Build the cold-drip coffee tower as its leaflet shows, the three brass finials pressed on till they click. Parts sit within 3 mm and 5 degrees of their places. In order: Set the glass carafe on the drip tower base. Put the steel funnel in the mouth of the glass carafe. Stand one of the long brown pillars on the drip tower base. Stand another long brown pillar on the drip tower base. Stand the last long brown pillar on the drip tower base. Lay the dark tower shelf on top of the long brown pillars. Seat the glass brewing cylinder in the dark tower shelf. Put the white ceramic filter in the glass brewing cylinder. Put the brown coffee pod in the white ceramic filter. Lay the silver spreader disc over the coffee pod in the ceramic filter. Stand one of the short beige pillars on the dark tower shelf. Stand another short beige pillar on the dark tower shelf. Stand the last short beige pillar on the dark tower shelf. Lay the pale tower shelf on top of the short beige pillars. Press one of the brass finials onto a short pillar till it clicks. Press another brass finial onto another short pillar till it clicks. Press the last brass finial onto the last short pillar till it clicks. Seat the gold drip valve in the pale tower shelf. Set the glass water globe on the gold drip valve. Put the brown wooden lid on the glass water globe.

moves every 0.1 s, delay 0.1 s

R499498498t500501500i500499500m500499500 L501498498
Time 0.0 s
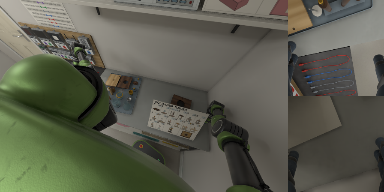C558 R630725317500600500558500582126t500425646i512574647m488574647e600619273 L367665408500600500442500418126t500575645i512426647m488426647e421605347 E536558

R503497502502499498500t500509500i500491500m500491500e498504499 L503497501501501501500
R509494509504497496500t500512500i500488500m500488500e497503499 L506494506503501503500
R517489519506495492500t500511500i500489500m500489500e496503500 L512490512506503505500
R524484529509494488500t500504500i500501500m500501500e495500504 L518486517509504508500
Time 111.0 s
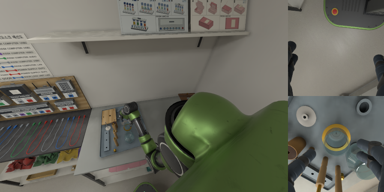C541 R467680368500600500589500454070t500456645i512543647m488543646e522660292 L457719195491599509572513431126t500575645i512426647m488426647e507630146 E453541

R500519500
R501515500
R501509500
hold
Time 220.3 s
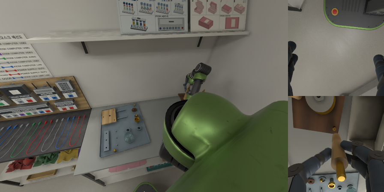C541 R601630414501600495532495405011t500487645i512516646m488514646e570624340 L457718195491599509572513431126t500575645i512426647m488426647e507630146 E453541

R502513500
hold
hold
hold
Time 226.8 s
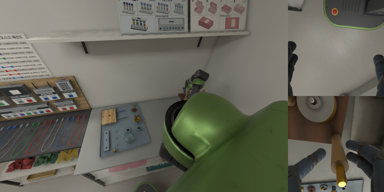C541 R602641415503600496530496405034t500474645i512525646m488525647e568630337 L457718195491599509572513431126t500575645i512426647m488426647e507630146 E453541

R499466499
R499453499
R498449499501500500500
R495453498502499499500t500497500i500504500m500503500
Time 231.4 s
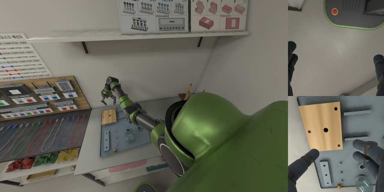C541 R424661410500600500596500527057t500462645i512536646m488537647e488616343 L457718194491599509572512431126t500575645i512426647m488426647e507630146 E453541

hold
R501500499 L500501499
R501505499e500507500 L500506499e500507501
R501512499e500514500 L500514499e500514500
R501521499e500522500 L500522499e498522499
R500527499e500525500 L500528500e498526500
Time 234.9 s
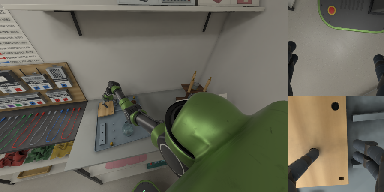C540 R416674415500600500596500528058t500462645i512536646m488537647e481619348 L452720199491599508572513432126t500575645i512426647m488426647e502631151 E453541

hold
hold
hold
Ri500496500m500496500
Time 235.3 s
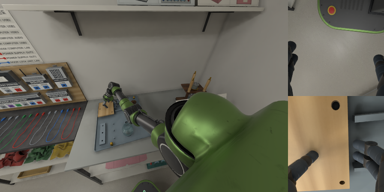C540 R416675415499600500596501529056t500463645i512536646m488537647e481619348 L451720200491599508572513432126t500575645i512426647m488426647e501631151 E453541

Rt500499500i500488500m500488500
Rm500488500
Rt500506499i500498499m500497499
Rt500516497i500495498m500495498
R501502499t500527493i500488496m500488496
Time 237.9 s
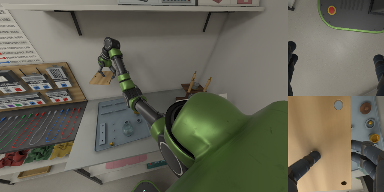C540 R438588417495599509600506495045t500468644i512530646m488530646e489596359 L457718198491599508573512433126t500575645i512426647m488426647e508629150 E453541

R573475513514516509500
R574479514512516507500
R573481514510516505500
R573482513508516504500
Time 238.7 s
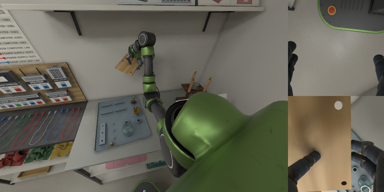C540 R485575429490592537588526460045t500468644i512530646m488530646e514607367 L451720199491599508572512432126t500575645i512426647m488426647e502631151 E453541

R574480506505517501500
R574480503504516501500
R574480502504516501500
R575480500503516501500
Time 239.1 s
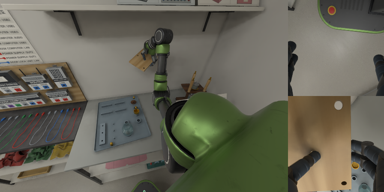C540 R511569432496590544578530445045t500468644i512530646m488530646e528604369 L451720199491599508572512432126t500575645i512426647m488426647e502631151 E453541

R575480498502516501500
R574480496502516501500
R574479495501516501500
R574480493500517501500
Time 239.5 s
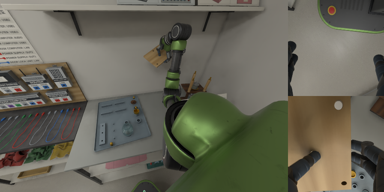C540 R538562432504589546565533432045t500468644i512530646m488530646e544599368 L451720199491599508572513432126t500575645i512426647m488426647e502632151 E453541

R574479491499517501500
R574480490498517501500
R573480489497516501500
R574481489495516502500
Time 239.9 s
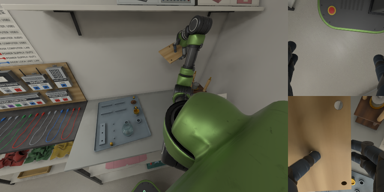C540 R564556430511590542550532419045t500468644i512530646m488530646e559591366 L451720199491599508572513432126t500575645i512426647m488426647e502632151 E453541

R574483489493516504500
R575489490489516506500
R573499491485517508500
R567519492481517510500
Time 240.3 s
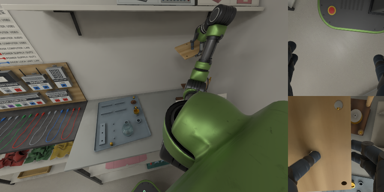C540 R591551427513595530531524408045t500468644i512530646m488530646e572579362 L451720199491599508572513432126t500575645i512426647m488426647e502632151 E453541

R557538493479516512500
R541557495482513511500
R525567498487510508500
R511572499493506504500
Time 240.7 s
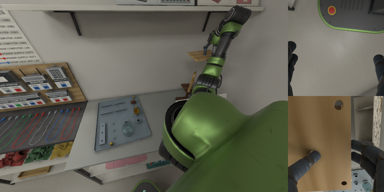C540 R610565424503600505512504401045t500468644i512530646m488530646e578578358 L451720199491599509572513432126t500575645i512426647m488426647e501632152 E453541

R503570499
R499557499
R498542499
R499522499
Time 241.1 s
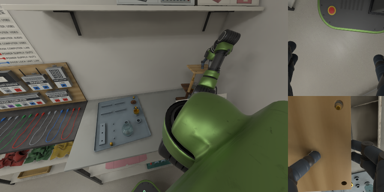C540 R611589424501600500508500400045t500468644i512530646m488530646e577594355 L451720199491599508572513432126t500575645i512426647m488426647e501632151 E453541

hold
hold
hold
hold
hold
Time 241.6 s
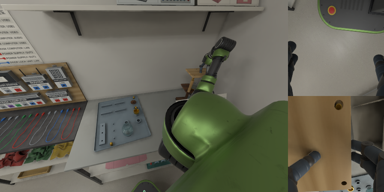C540 R612593424501600500508500400045t500468644i512530646m488530646e577597355 L451720199491599508572513432126t500575645i512426647m488426647e501632151 E453541

R498498499
hold
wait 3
R499500499
R499502499501500501500
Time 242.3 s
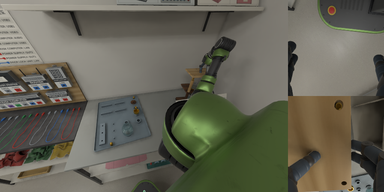C540 R611593424501600500508500400045t500468644i512530646m488530646e576597355 L451720199491599508572513432126t500575645i512426647m488426647e501632151 E453541

R499503499
R499503499
R499503499
R499503499
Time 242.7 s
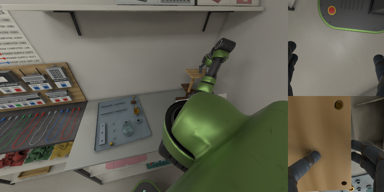C540 R611595424500600501508501400045t500468644i512530646m488530646e576598355 L451720199491599508572513432126t500575645i512426647m488426647e501632151 E453541

R499503499
R499503499
R499504499
R499504499
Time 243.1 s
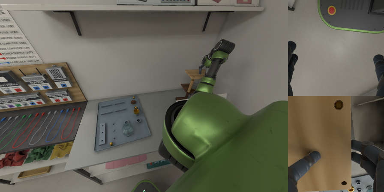C540 R611597424500600501508501400045t500468644i512530646m488530646e576599354 L451720199491599508572513432126t500575645i512426647m488426647e501632151 E453541

R499505499
R499505499
R499505499
R499505499
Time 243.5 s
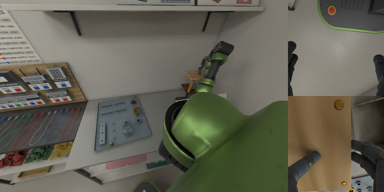C540 R611599424500600501508501400045t500468644i512530646m488530646e576601354 L451720199491599508572513432126t500575645i512426647m488426647e501632151 E453541

R499504499
R499503499
R500501499
hold
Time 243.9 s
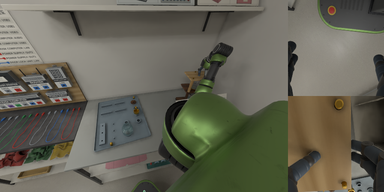C540 R611601424500600501508501400045t500468644i512530646m488530646e576602353 L451720199491599508572513432126t500575645i512426647m488426647e501632151 E453541

hold
R499499499
R499500499t500513498i500489498m500489498
R499500498t500499500i500499500m500499500
Rt500499500i500501500m500502500
R499500498t500498500i500503500m500503500
R499500498
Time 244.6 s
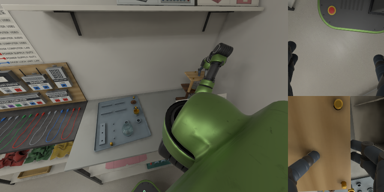C540 R611601424500600501508501400048t500466644i512531646m488531646e576603353 L451720199491599509572513432126t500575645i512426647m488426647e502632152 E453541

hold
hold
R499498499
R499497499
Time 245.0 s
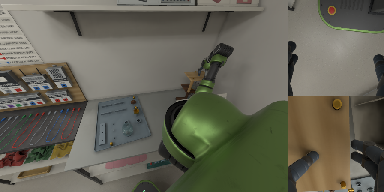C540 R611600424500600501508501400051t500465644i512533646m488533646e576603353 L451720199491599508572513432126t500575645i512426647m488426647e501632152 E453541

R499496499
R499494499t500500499
R499493499
R499492499
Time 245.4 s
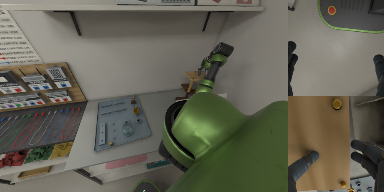C540 R611599423500600501508501400051t500464644i512533646m488533646e576602353 L451720199491599508572513432126t500575645i512426647m488426647e501632151 E453541

R500492499
R500493499
Rt500501501i500501500m500502500
R499498500t500500501i500502500
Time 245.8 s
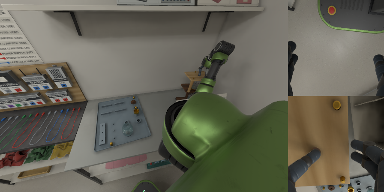C540 R611597424500600501508501400051t500465644i512533646m488533646e576600354 L451720199491599508572513432126t500575645i512426647m488426647e502632152 E453541

hold
Rt500499501
Ri500501501
R499493499
R499483499
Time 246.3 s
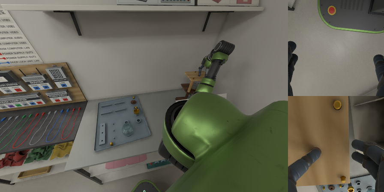C540 R611597424500600501508501400054t500464645i512535646m488534646e576600354 L451720199491599508572513432126t500575645i512426647m488426647e501632151 E453541

R497469500500500499500
R493456501501499499500
R483452505503497498500t500508500i500491499m500492500
R471456511506494496500t500502500i500498499m500498500
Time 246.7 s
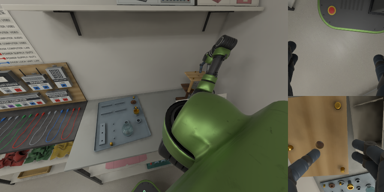C540 R610586424501600502508502400054t500464645i512535647m488534646e577591357 L451720199491599508572513432126t500575645i512426647m488426647e501632151 E453541

R459470517507492496500t500511498i500491498m500492499
R450487521504491498500t500505500i500496500m500495500
R446503524500491500500
R445515525496491502500t500503501i500497501m500496501
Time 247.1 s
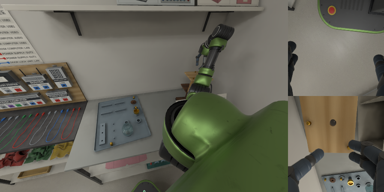C540 R596577431504600508518507402037t500473644i512527646m488527646e569590362 L451720199491599508572513432126t500575645i512426647m488426647e501632152 E453541

R444521525495490502500i500496501m500497501
R443523525494490502500t500507498i500495499m500495499
R442523523495490502500t500516495i500487497m500487496
R442524521497490501500t500503499i500497499m500497499
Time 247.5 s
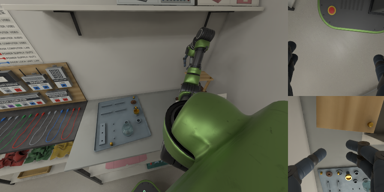C540 R576584439501600502529502404029t500477644i512523646m488523646e557591367 L451720199491599508572513432126t500575645i512426647m488426647e502632151 E453541

R441525517499490501500t500496502i500502501m500502501
R440525514501490500500
R440525509501490500500
R440525505500490500500
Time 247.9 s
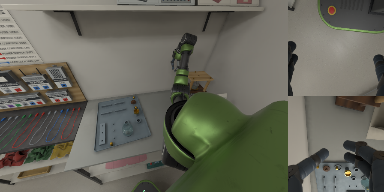C540 R556593446500600500541500409028t500477645i512522646m488522646e546598368 L451720199491599508572513432126t500575645i512426647m488426647e502632151 E453541

R439525500500490500500
R439526495500490500500
R440526489500490500500
R441526485500490501500
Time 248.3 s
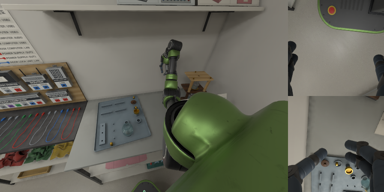C540 R534603446501600501552500414030t500476645i512523646m488523647e534607367 L451720199491599508572512432126t500575645i512426647m488426647e502632151 E453541

R442525480500490501500
R443524476500489501500
R444524473500489500500
R445523470500490500500
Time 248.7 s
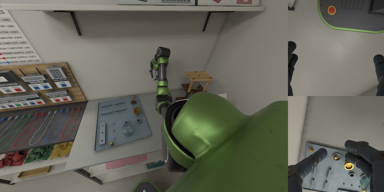C540 R514612439500600501562501422030t500476645i512523646m488523647e524617362 L451720199491599508572512432126t500575645i512426647m488426647e502632151 E453541

R446525469499490500500
R448527469499490500500
R450531470499490500500
R453536472500490500500
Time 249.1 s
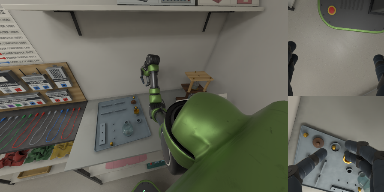C540 R495622429501600500571500430030t500476645i512523647m488523647e514628355 L451720199491599508572512432126t500575645i512426647m488426647e502632151 E453541

R458543475500490501500
R464549478500490501500
R471555482500491501500
R477559485500492500500
